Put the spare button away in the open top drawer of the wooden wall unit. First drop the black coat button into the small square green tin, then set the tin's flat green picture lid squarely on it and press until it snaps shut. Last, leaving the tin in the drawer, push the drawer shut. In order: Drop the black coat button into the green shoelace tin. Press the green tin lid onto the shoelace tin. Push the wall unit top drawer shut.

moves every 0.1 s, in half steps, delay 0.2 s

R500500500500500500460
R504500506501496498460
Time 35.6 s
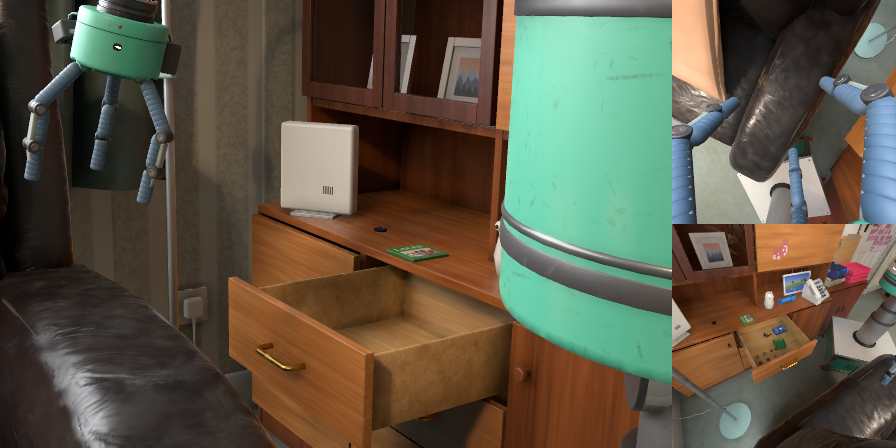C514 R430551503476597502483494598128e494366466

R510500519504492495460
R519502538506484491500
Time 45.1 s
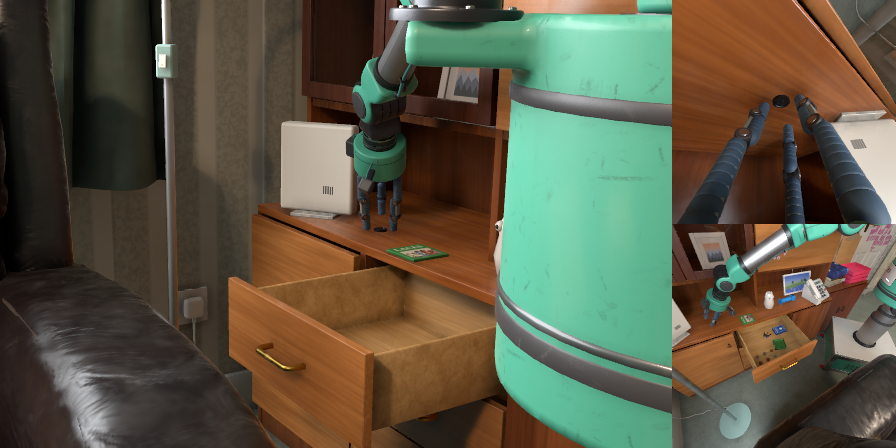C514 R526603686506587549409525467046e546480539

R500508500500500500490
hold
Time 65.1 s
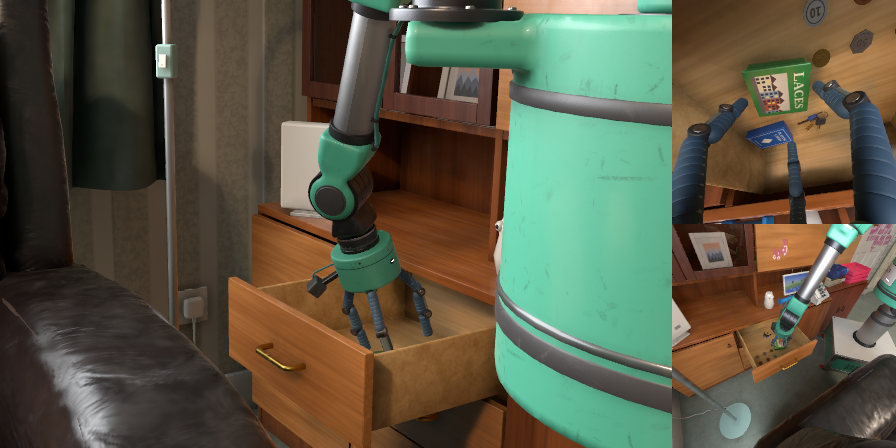C514 R528635589533593515422518560109e526453524

R500422500
R500410500
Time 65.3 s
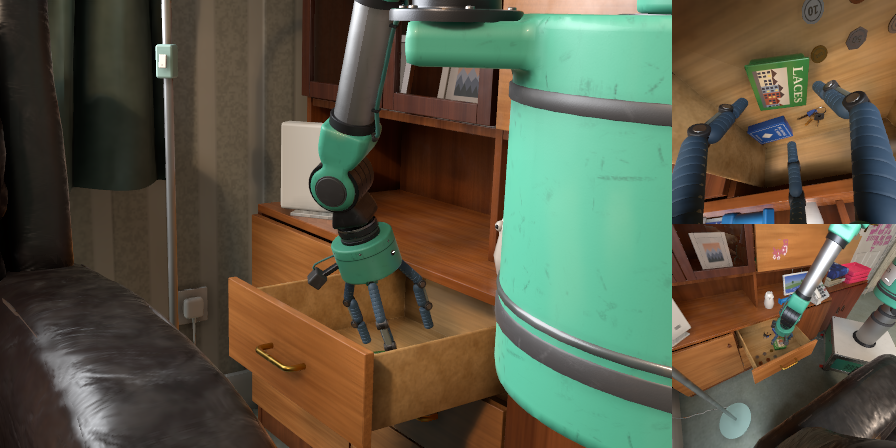C514 R528628589533593515422518560109e527446523

R500408500
R500416500
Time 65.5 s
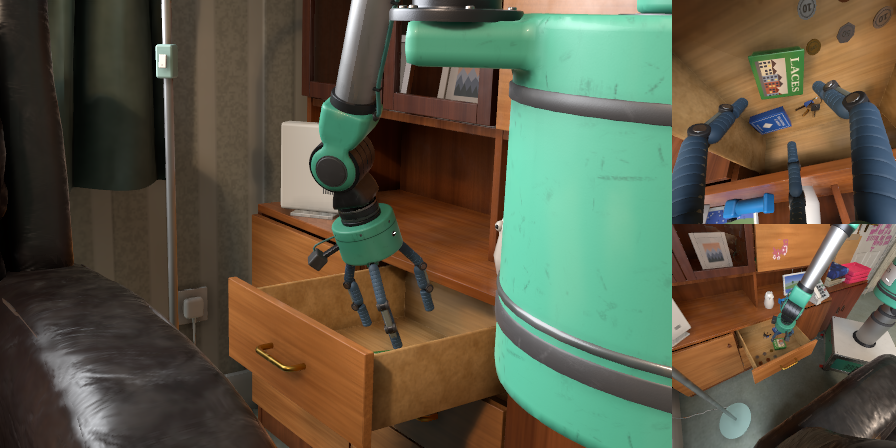C514 R528619588533593515422517560109e527437522

R500434500
R500452500
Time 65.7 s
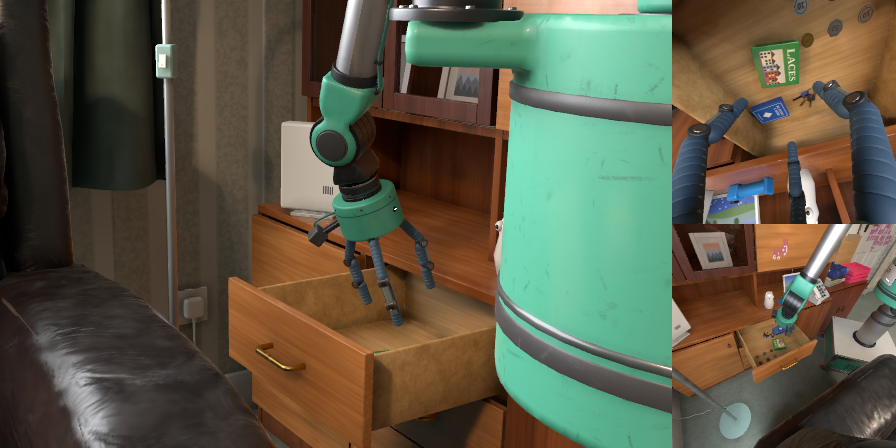C514 R528612589532593516422517560109e527433521

R501472498
R500488500
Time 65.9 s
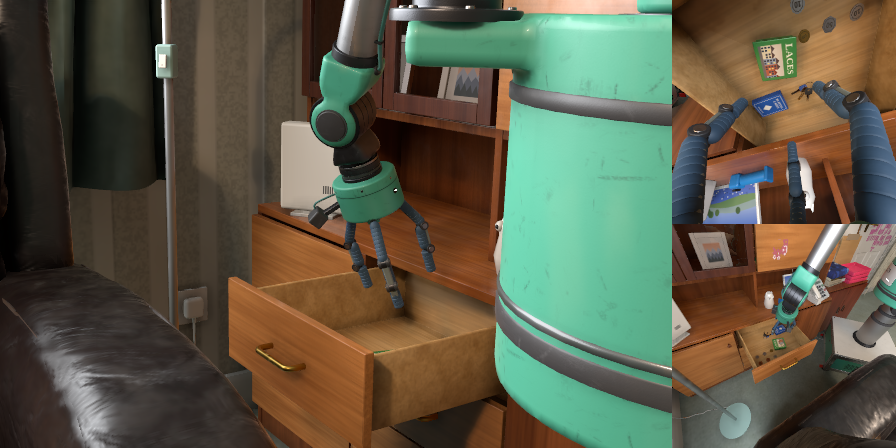C514 R528605588533593515422518560109e528425519

hold
hold
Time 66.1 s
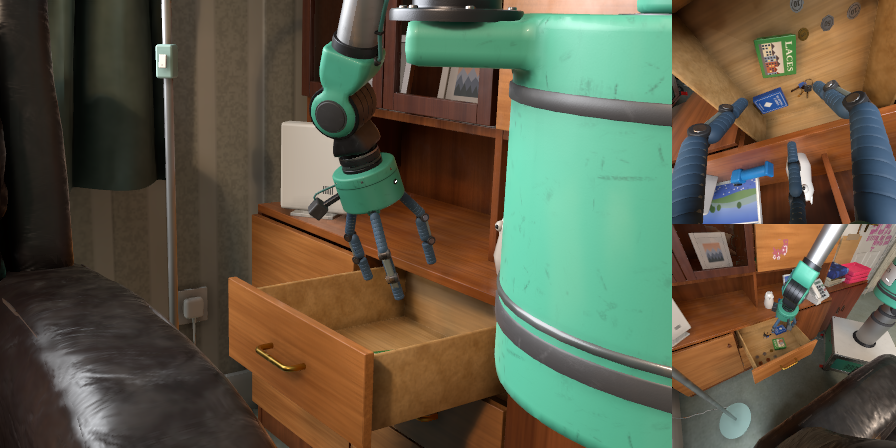C514 R528604588533593515422518560109e528424519

hold
hold
R491484494501498498460
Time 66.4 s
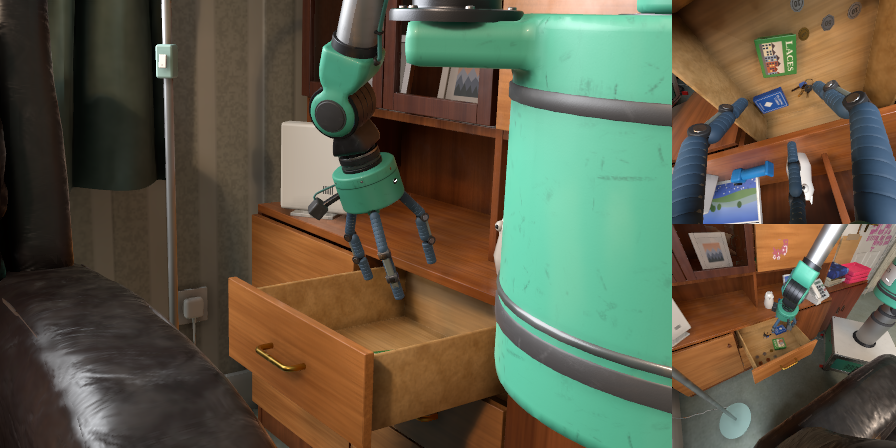C514 R528604588533593515422518560109e528424519

R477468487501496498460
R451460476503494499460
R429468468501494496500
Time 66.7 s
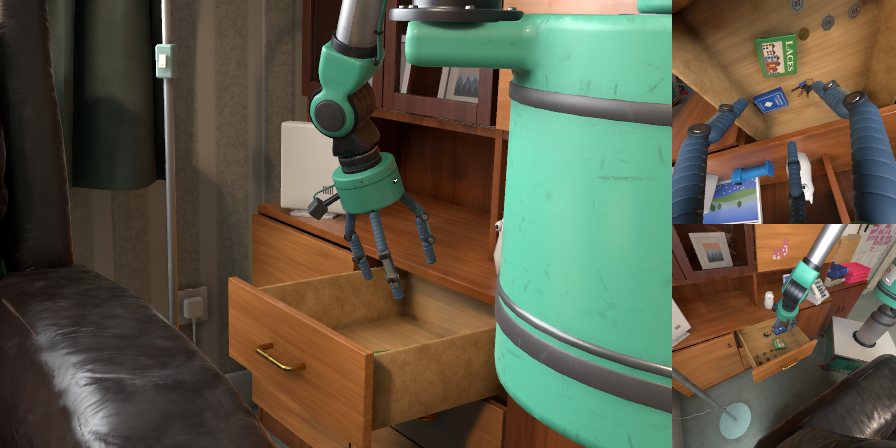C514 R528603588533593515422518560109e528423519

R408486460501494496500
R398504460501492496460
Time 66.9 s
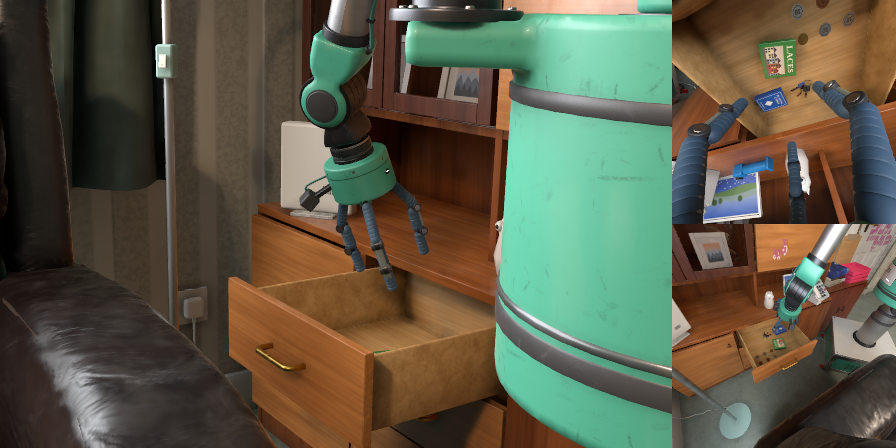C514 R524599586533593517421518558109e525419516

R396518459501492498460
R393520460501494498460
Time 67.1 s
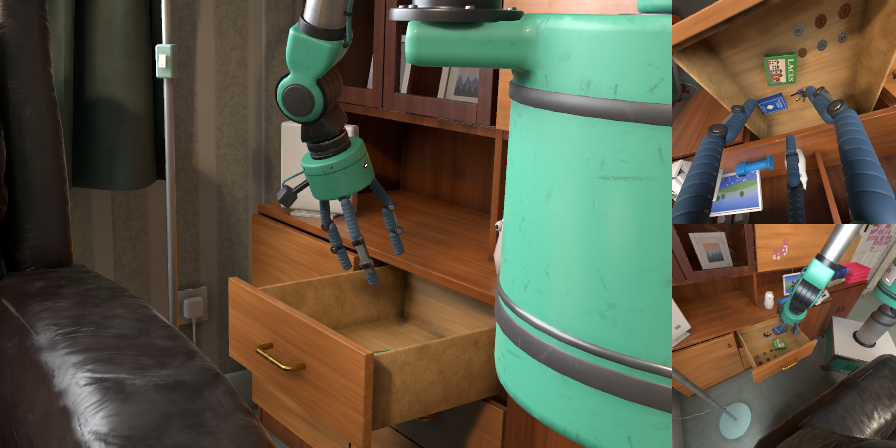C514 R514597582534592518420519557073e519418512

R393518460501494498460
R398524460501492498478
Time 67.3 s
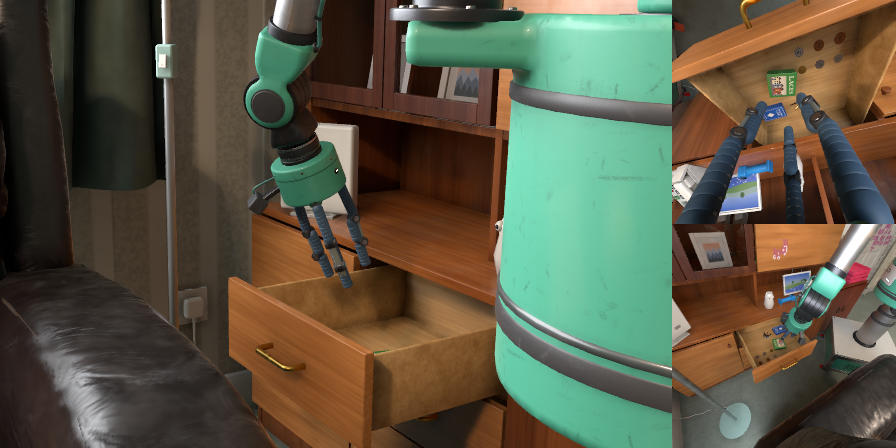C514 R501599577535592520418520554034e508422507

R407536463501494498500
R422552469500494500500
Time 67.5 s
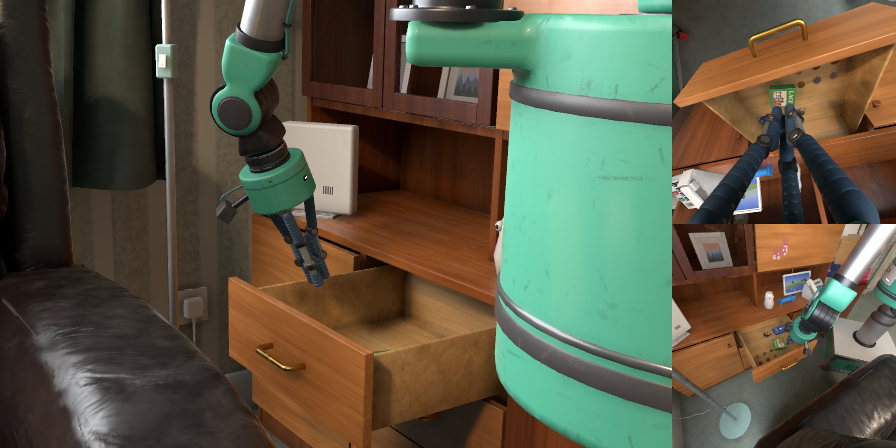C514 R493600574536591521418520553002e504423505

R450570480500494500500
R481576495
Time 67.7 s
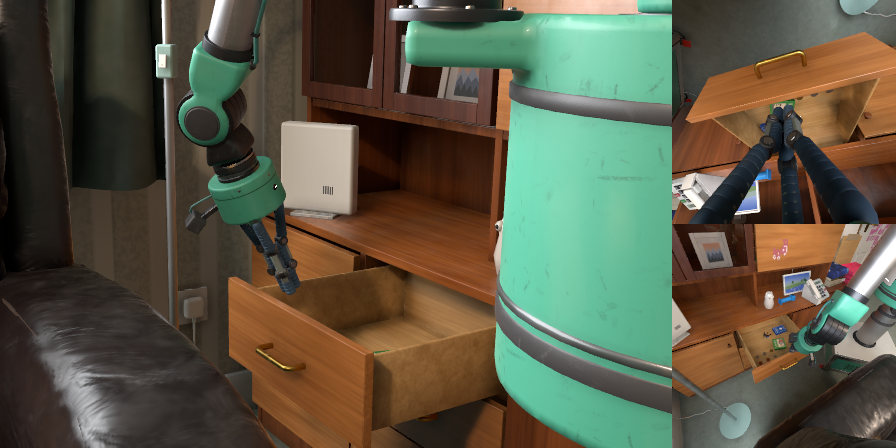C514 R483604570536591522417521551002e498428502

R510562508
R525534518502498501500
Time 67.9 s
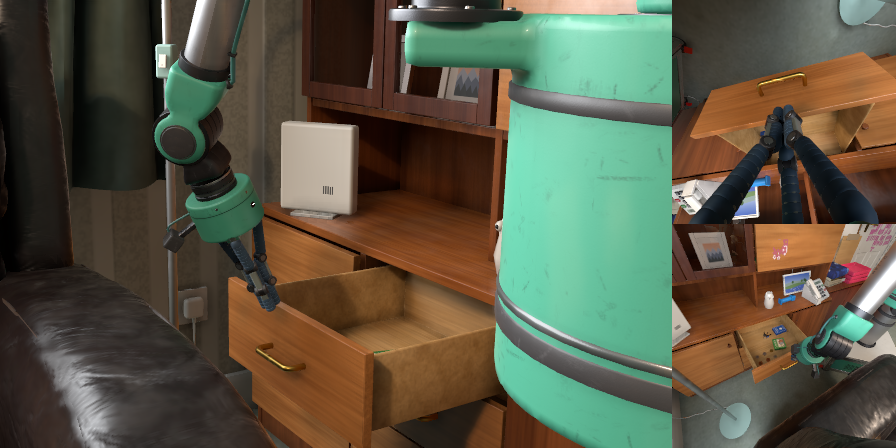C514 R476612568536590522416522549002e492439501

R532510523
R535504525
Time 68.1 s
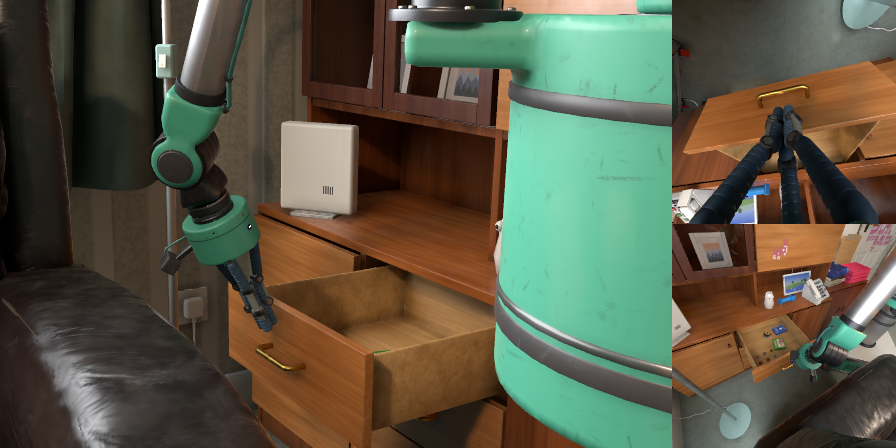C514 R477618568537590522416522549002e493441502

R551500533503500497500
R567500544505500493500
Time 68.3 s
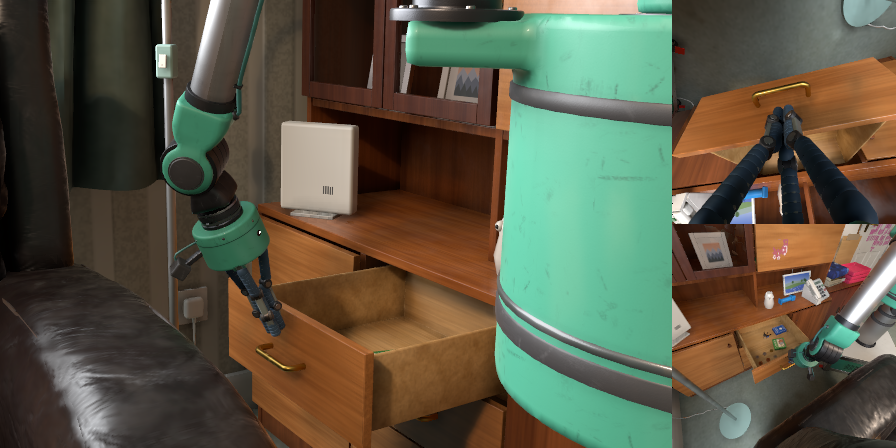C514 R480619571536590523415521548002e495442503

R577500550506500491500
R581500551506500490500
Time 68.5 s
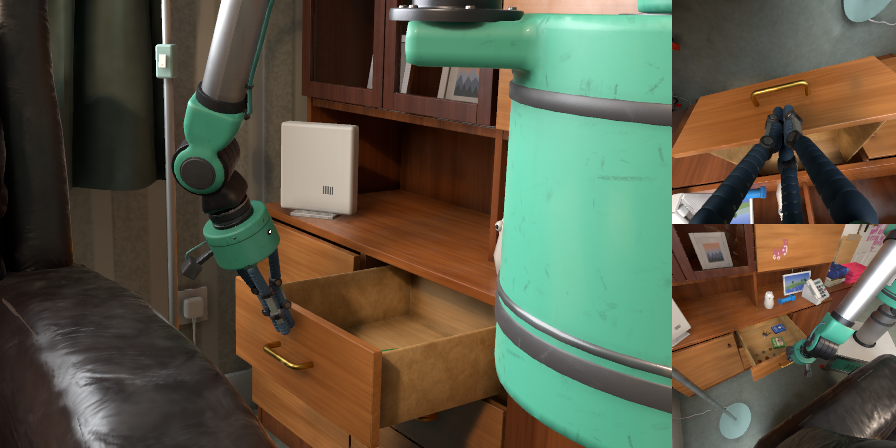C514 R484619574536590524415521548002e497442505

R583500552506500490500
R581500551506500490500
